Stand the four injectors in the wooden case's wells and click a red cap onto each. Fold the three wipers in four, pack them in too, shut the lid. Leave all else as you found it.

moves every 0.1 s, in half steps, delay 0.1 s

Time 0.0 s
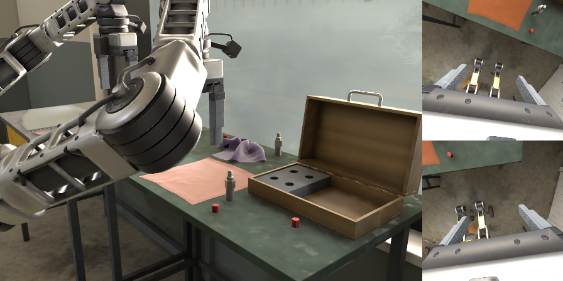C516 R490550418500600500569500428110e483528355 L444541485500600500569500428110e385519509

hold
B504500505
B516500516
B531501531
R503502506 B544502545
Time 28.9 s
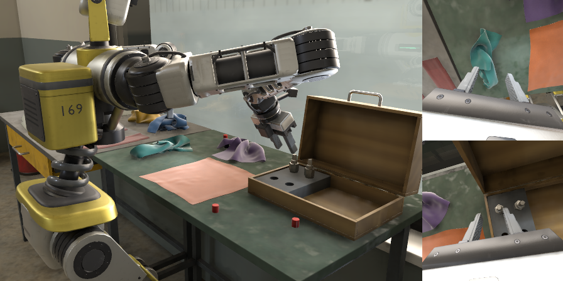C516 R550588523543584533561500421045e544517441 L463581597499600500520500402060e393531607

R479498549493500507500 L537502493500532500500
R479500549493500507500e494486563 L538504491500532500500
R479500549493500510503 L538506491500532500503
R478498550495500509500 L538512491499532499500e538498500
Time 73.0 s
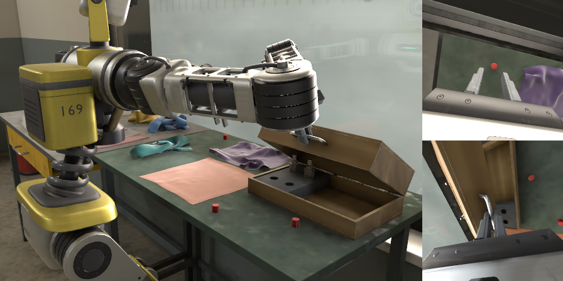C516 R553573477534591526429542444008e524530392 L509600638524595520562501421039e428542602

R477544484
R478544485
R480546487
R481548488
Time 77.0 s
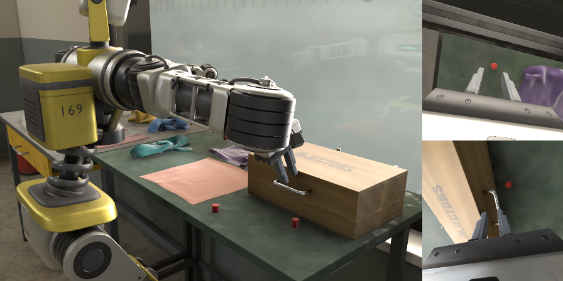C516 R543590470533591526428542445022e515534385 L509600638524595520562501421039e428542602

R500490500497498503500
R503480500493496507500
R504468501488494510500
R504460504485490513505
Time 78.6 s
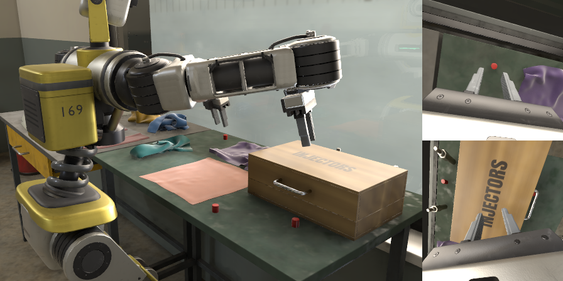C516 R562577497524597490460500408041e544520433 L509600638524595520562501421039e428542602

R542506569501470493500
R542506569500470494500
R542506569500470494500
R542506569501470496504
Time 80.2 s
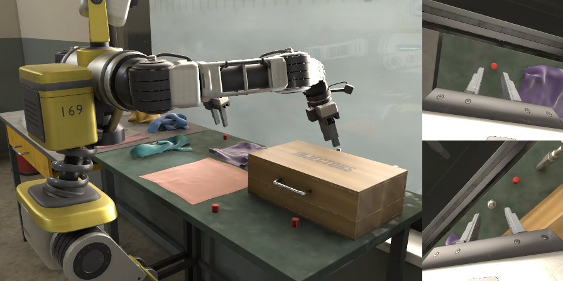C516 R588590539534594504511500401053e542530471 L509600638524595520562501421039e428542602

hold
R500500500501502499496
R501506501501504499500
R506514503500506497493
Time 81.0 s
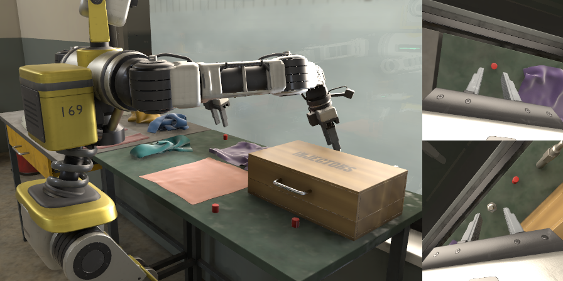C516 R590595539536593501501500400049e540534475 L509600638524595520562501421039e428542602

R516540501500508497500
R516534501501502499497
R511528500500500500500
R508520500
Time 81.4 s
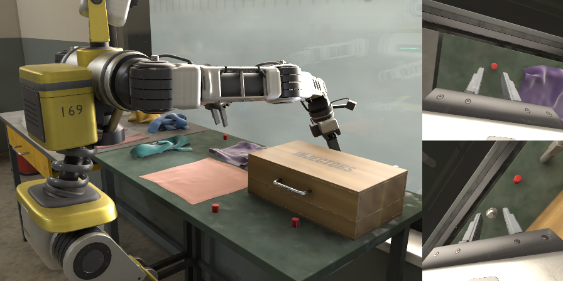C516 R594603540537593499497500400046e538538479 L509600638524595520562501421039e428542602

hold
R501502501
hold
hold
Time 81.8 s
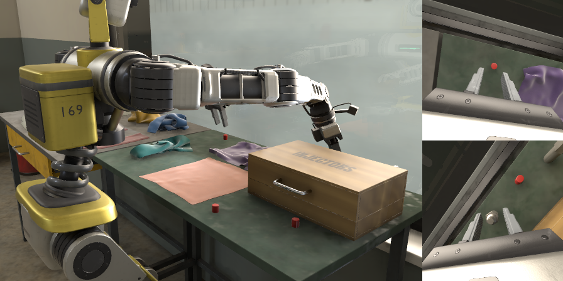C516 R595605540537593499497500400046e537539480 L509600638524595520562501421039e428542602

R500500500500500500460
R500500500500500500460
R500500500500500500466
hold
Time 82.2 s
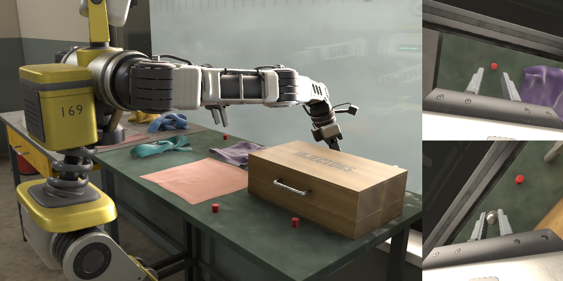C516 R595605540537593499497500400023e537539480 L509600638524595520562501421039e428542602

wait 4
R499484499
R496466499
R496444499
R493430499
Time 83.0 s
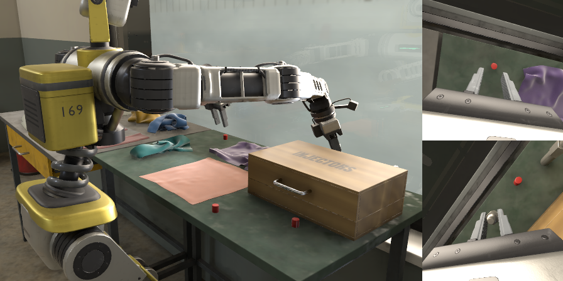C516 R594599539537593499497500400023e539536478 L509600638524595520562501421039e428542602

R491416497
R489412498 L500500500
R486416495
R478424491e505454477
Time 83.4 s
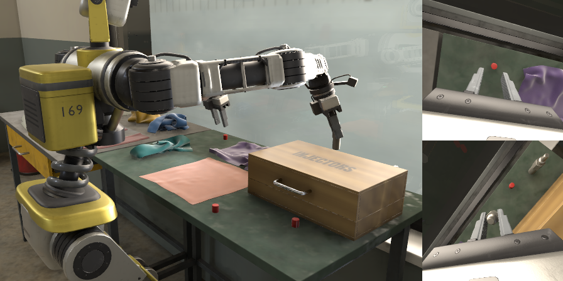C516 R591581539537593499497500400023e540526474 L509600638524595520562501421039e428542602

R464442480e510456463
R449464472
R435484464
R425496458
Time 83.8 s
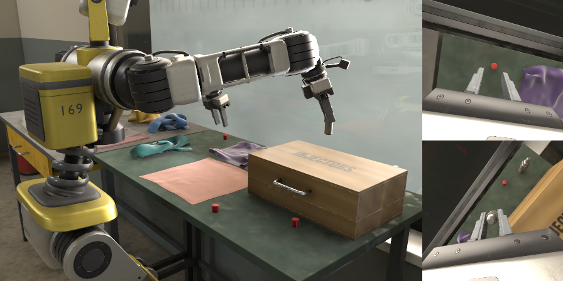C516 R581572533538593499497500400023e542518464 L509600638524595520562501421039e428542602

R419500455
R419502455
R419502455
R419502455
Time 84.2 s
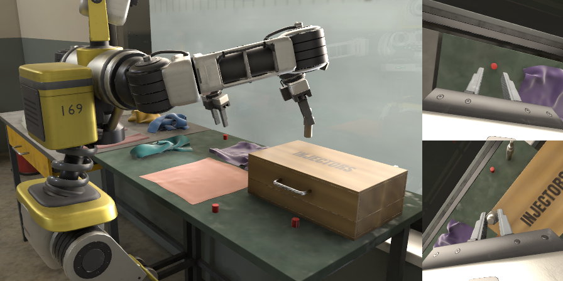C516 R563572524538593499497500400023e544516452 L509600638524595520562501421039e428542602

R419502455
R419502455e499490472
R419502455e498490476
R419502455e498492482
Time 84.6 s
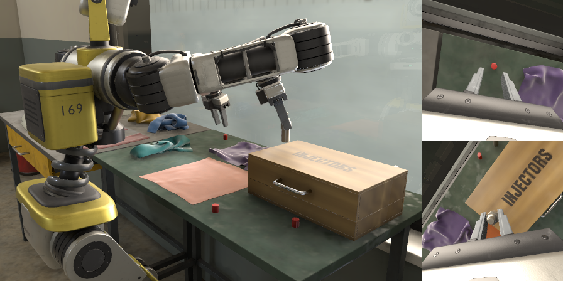C516 R545572514538593499497500400023e544515445 L509600638524595520562501421039e428542602

R419502455e498494487
R419502458e498492493
R418502456
R421504456
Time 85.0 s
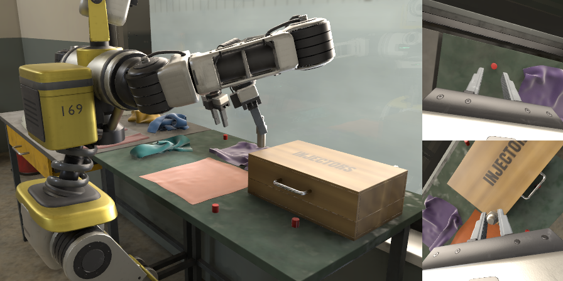C516 R528573504538593499497500400023e543513443 L509600638524595520562501421039e428542602

R432514459
R443528464
R462550470
R481568477
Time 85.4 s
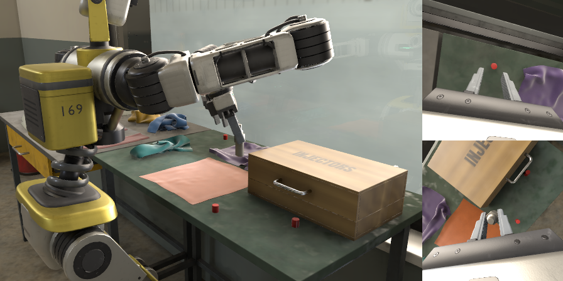C516 R516579497538593499497500400023e544515446 L509600638524595520562501421039e428542602

R494580483e507542510
R499584486e506542508
R501576487e506546503
R500562492e503540506
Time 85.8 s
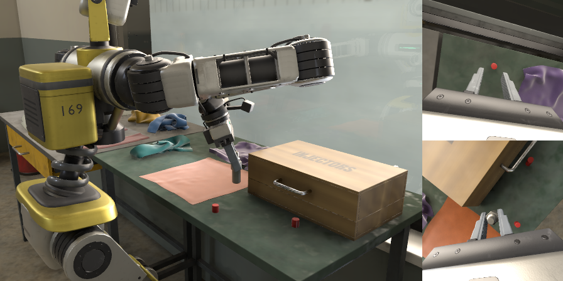C516 R515597493537593499497500400023e546525447 L509600638524595520562501421039e428542602

R500546497
R500532500
R500516500
hold
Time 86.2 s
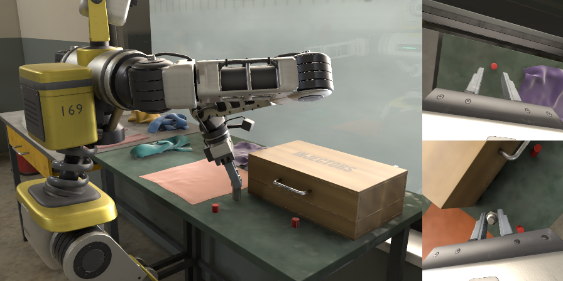C516 R515604493537593499497500400023e546530449 L509600638524595520562501421039e428542602

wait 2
R499500501
R499504501
R500504500
R500504500
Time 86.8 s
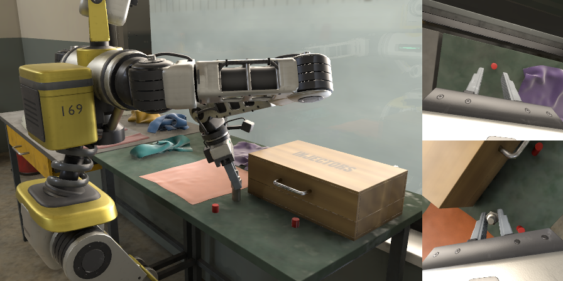C516 R515605493537593499497500400023e546530449 L509600638524595520562501421039e428542602

R500504500
R500504500
hold
R500504500
hold
R500500500
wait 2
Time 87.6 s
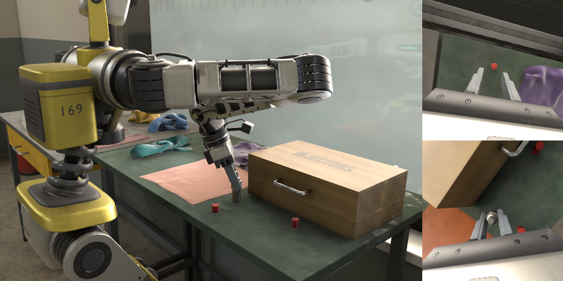C516 R515605493537593499497500400023e546531449 L509600638524595520562501421039e428542602

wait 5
R500500500500500500523
hold
hold
hold
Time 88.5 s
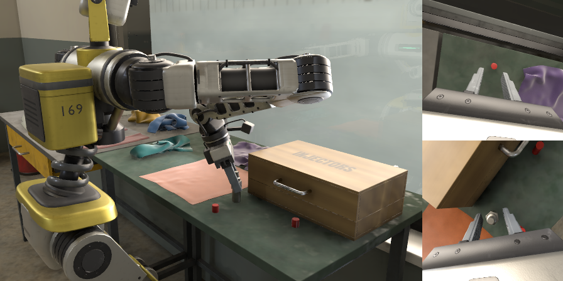C516 R515605493537593499497500400046e546531449 L509600638524595520562501421039e428542602

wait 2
R500484500500500503500
R499466501500500506500
R497446503500500508500
R500432506500500511500
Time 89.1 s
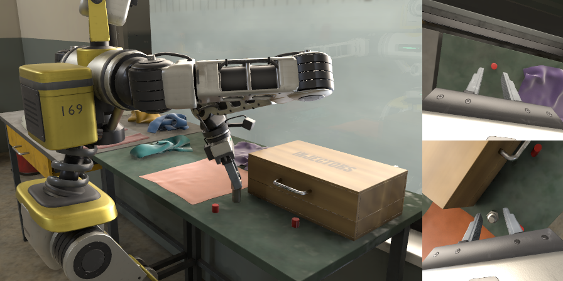C516 R515600493535594499497500400046e546526445 L509600638524595520562501421039e428542602

R509422505501500514500
R519418504501500514500
R534426504499500513500
R551442504499500510500
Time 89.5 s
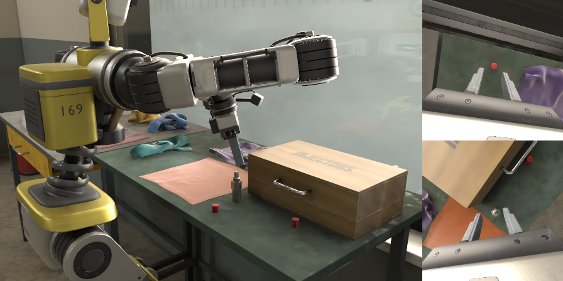C516 R518583494525597500497501400046e544518434 L509600638524595520562501421039e428542602

R572468504
R586488504500500497500
R593498502500500494500e493502472
R595498503500500494504
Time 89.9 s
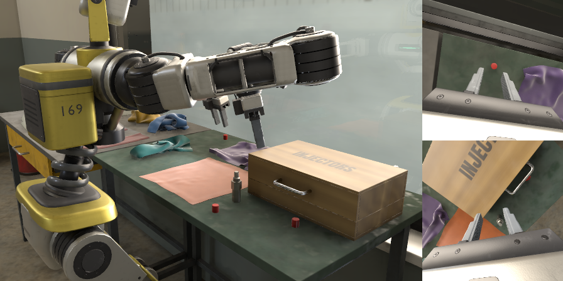C516 R534577495523597499497500400046e542519425 L509600638524595520562501421039e428542602

R596498505500500494500
R596500502500500494500
R596500502500500494500
R595500503500500494500
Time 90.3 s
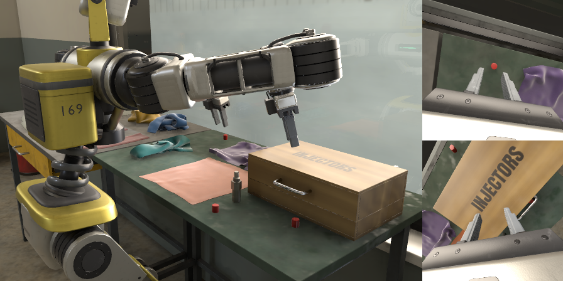C516 R555577495526597499497500400050e542520424 L509600638524595520562501421039e428542602

R596498505501498493500
R596498505501498493503
R595498503500500494500
R595500503500500494496
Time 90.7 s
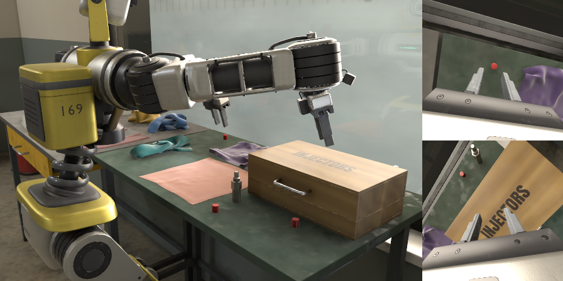C516 R576576496530595499498500400053e543521427 L509600638524595520562501421039e428542602

R596500505500500494500e505496530
R594502508500498494500
R588512511500498494500
R581526512501500496500
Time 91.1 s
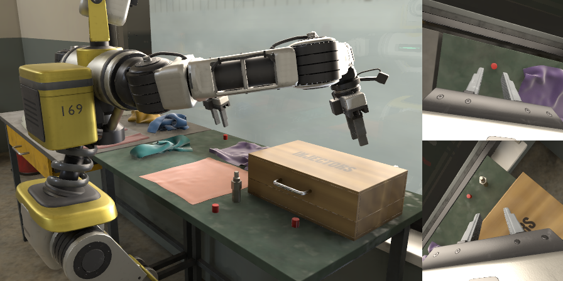C516 R597577496533595499498500400049e545522435 L509600638524595520562501421039e428542602

R566536514
R549538515500500497504
R534532513
R525524512501500499497
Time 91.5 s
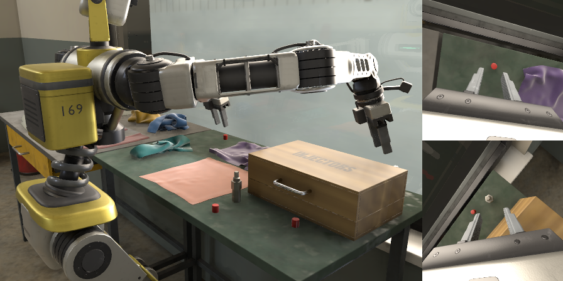C516 R610584498534594499498500400053e546526445 L509600638524595520562501421039e428542602

R512514508
hold
hold
hold
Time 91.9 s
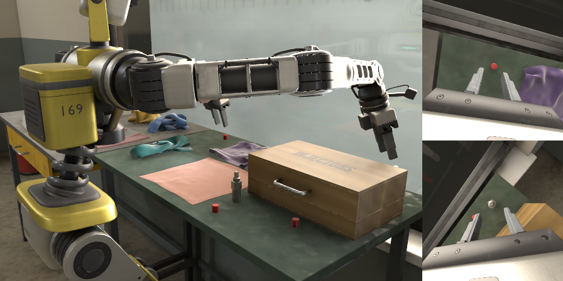C516 R613587500534594500498500400050e546527446 L509600638524595520562501421039e428542602

hold
hold
R503506500
R506514500500500503503
R508522500
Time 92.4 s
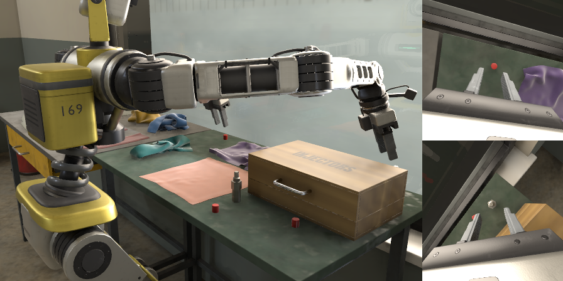C516 R613588500534594500498500400053e546528447 L509600638524595520562501421039e428542602

R511528500500502503495
R514534499500502506500
R514538499500502506496
R514538499
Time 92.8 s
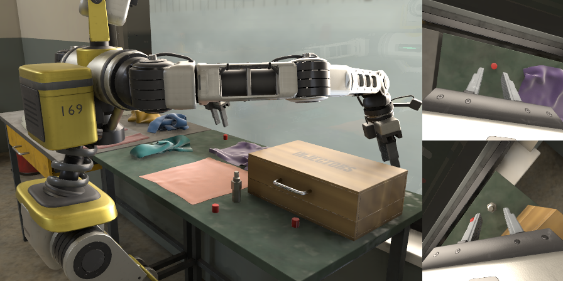C516 R616595499530595499497500400047e546533453 L509600638524595520562501421039e428542602

R514536499500500503500
R511532500
R508528500
R506520500
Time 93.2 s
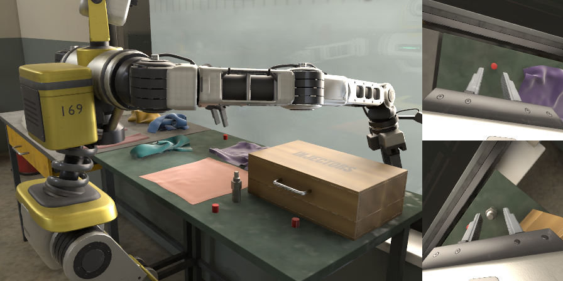C516 R619603499529596499497500400047e545537458 L509600638524595520562501421039e428542602

R504514501
R503506500
hold
R500500500
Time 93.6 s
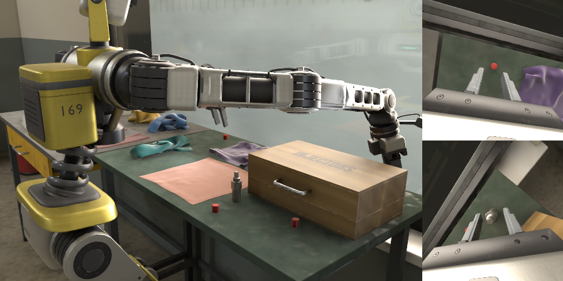C516 R619604499529596499496500400047e544539460 L509600638524595520562501421039e428542602

hold
R500500500500500500460
R500500500500500500460
R500500500500500500460
R500502500500500500477
hold
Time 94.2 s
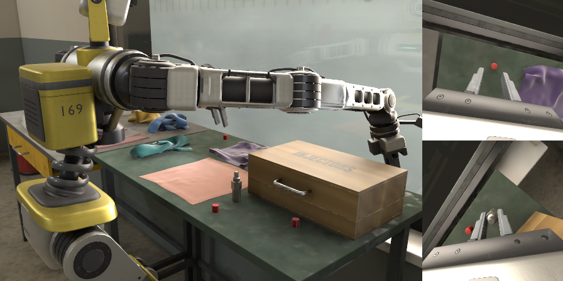C516 R619604499529596499496500400023e544539460 L509600638524595520562501421039e428542602

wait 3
R500484500
R499466499
R499442499
R494426497
R491412497
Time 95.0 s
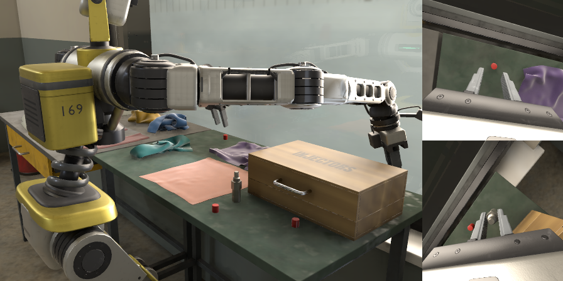C516 R619596499529596499497500400023e545533456 L509600638524595520562501421039e428542602

R488408495
R481414488
R472426480
R461448466
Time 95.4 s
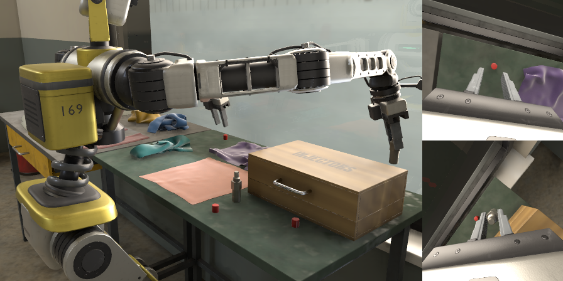C516 R615577497529596499497500400023e546523447 L509600638524595520562501421039e428542602

R444472454
R436488443
R430496438e481494400
R428500436e475498406
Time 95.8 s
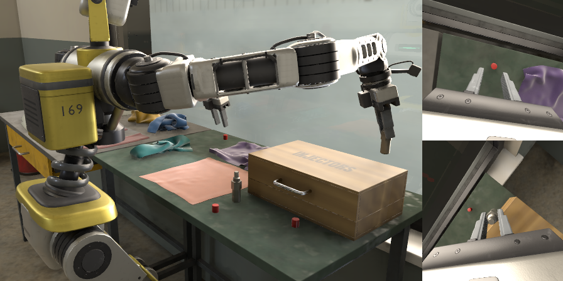C516 R603571487530595500497501400023e543521426 L509600638524595520562501421039e428542602

R428502436
R428502436
R428502436
R428500436
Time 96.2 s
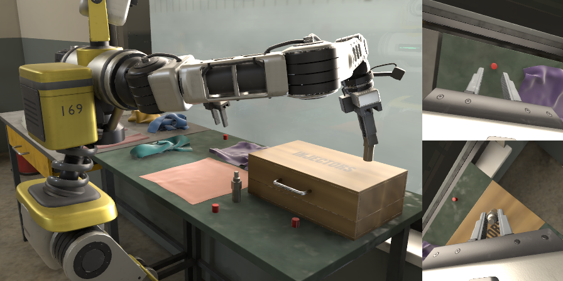C516 R587571473530595500497501400023e535524408 L509600638524595520562501421039e428542602

R427500435
R428500436
R428500436
R428500436
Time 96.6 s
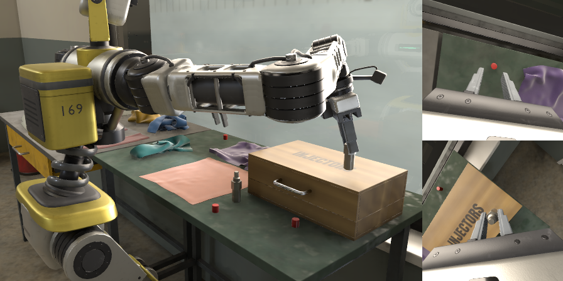C516 R571571459530595500497501400023e524530393 L509600638524595520562501421039e428542602

R430502438
R434510442e435540453
R443522450
R459546465
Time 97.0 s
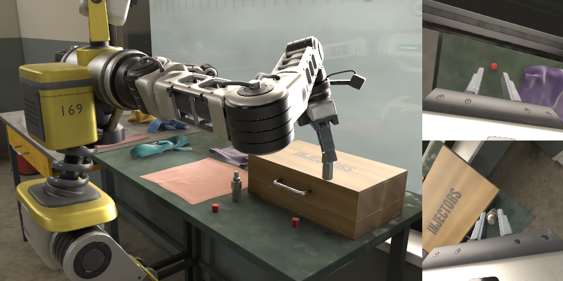C516 R556573446530595500496501400023e509538382 L509600638524595520562501421039e428542602

R477568478
R488584489
R494588495e483504492
R497580497e491502495
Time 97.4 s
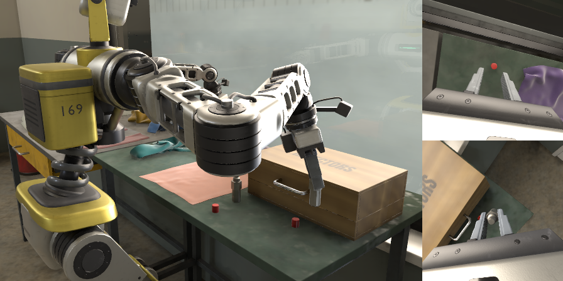C516 R552588442529596499496500400023e503540378 L509600638524595520562501421039e428542602

R499566499e500498500
R497548500e503496500
R500532500e504496501
R500516500e503500503
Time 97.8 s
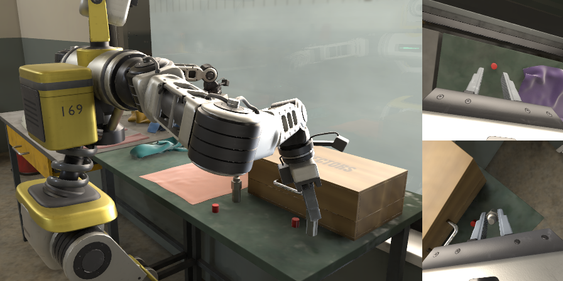C516 R551602442529596499497500400023e503539378 L509600638524595520562501421039e428542602

R500504500
hold
hold
hold
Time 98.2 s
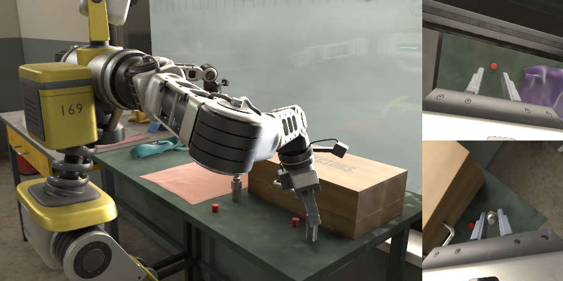C516 R551603442529596499496500400023e503539379 L509600638524595520562501421039e428542602

R500502500
R500504500
R500504500
R500504500
R500504500
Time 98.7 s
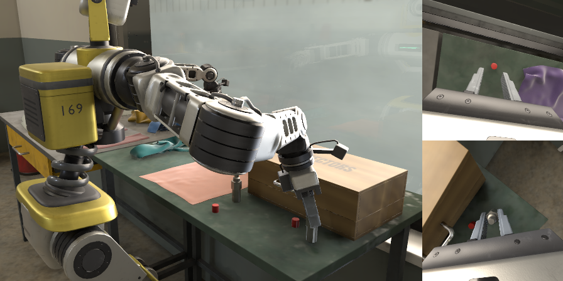C516 R551604442529596499496500400023e504539379 L509600638524595520562501421039e428542602

R500504500
hold
R500500500
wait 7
R500500500500500500523
hold
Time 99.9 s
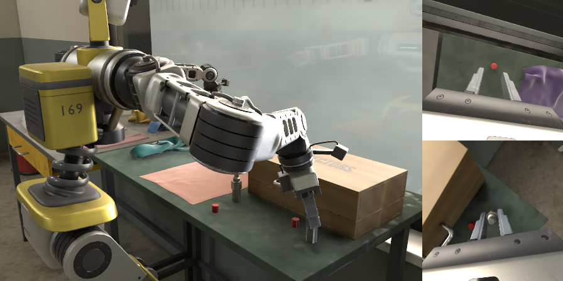C516 R551604442529596499497500400023e504539379 L509600638524595520562501421039e428542602

hold
hold
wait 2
R500484500
R500466500
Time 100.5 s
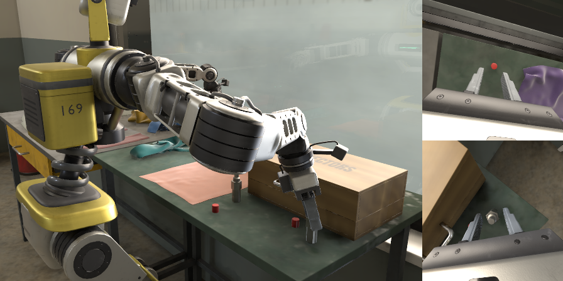C516 R551604442529596499496500400046e503539379 L509600638524595520562501421039e428542602

R500446503
R502432504
R509422514
R518422525500500500503
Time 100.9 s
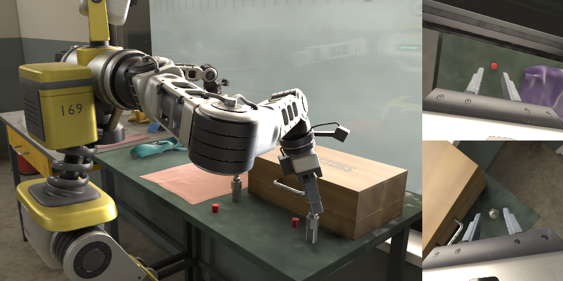C516 R552591443529596499496501400046e504539379 L509600638524595520562501421039e428542602

R530440541
R542462555499502499495
R549484567
R554496574
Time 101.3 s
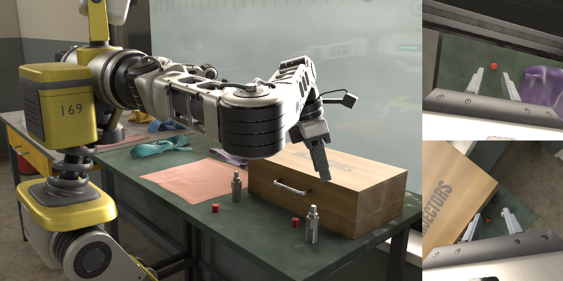C516 R559579452530595499496500400044e519533388 L509600638524595520562501421039e428542602

R555500576
R555502576501500499500e558464570
R555502576
R558498576500502497496
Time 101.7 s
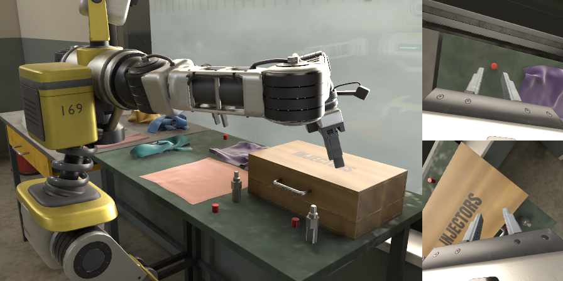C516 R573579471530595499495500400044e533525404 L509600638524595520562501421039e428542602

R557502577500502497500
R557500577
R555500576
R555500576500500497500
